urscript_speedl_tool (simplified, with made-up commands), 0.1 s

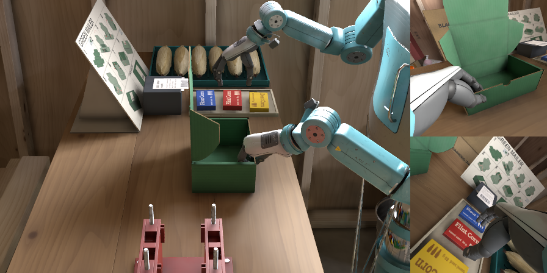R 89 697 1600, 1 100 0, -100 1 3, 68, tips 15 5 124, 21 88 125, 4 88 125. L 117 710 1170, -9 84 54, 100 7 5, 0, tips 15 -42 124, 22 -54 125, 4 -54 125. Base. Camera 772, 0 48 88, 100 0 0

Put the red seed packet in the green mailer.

right: speedl(in_tool([0.000, 0.000, 0.120, 0.00, 0.00, 0.00]), a=5)
right: rq_move(77)
right: set_thumb([0.000, 0.014, 0.000])
right: set_index([0.000, 0.000, 0.000])
right: set_middle([0.000, 0.000, 0.000])
left: speedl(in_tool([0.000, 0.000, 0.000, 0.00, 0.00, 0.00]), a=5)
left: rq_move(255)
left: set_thumb([0.000, 0.000, 0.000])
left: set_index([0.000, 0.000, 0.000])
left: set_middle([0.000, 0.000, 0.000])
set_base([0.000, 0.000, 0.00])
